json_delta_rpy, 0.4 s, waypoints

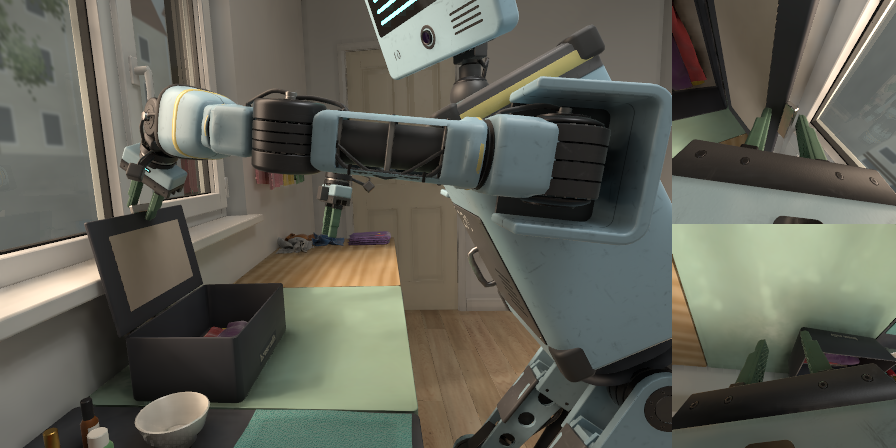R 419 -253 227, 21 10 -97, -44 90 0, 46. L 763 11 331, 56 -32 -77, 81 -1 59, 35. Base. Camera 266 774 389, 13 -98 -14, -99 -12 -5

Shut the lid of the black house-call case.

{"right": {"position": {"x": -0.1, "y": -0.2, "z": 0.0}}, "left": {"position": {"x": -11.9, "y": 0.0, "z": 2.1}, "rotation": {"roll": 0.0, "pitch": 0.5, "yaw": 0.0}, "grip": 0.27}, "base": {"forward": 0.0, "left": -0.1, "turn_left": 0.0}}
